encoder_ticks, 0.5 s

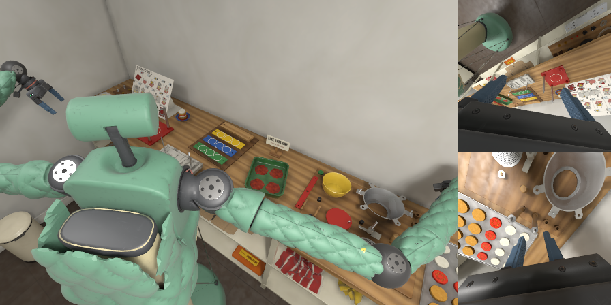R joints 115 111 -100 66 -103 98 -149, 259 -1136 232, 0 0 -100, 97 24 0, 36. L joints 111 99 -90 110 117 -97 -56, 519 637 425, 12 -41 -91, 96 29 0, 110. Torso joints 761. Base. Camera -393 -363 1098, 71 10 -70, 13 -99 -1
3358,3309,905,2803,871,3167,356,36,3307,3172,1029,3297,3374,939,1409,110,761,0,0,2048

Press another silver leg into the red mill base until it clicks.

3373,3317,832,2797,889,3109,358,36,3307,3172,1029,3297,3373,940,1409,110,762,0,0,2048
